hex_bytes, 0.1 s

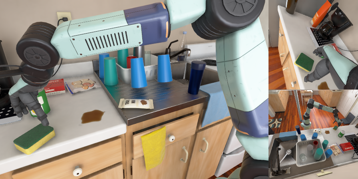R -299 258 346, 0 100 0, -91 0 42, 92, tips 15 -7 124, 21 100 125, 4 100 125, -12 101 122, -28 100 105. Camera 362, 0 44 90, 100 0 0

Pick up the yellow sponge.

8008008008008008000A2800800800800800800800800800800800800800800800
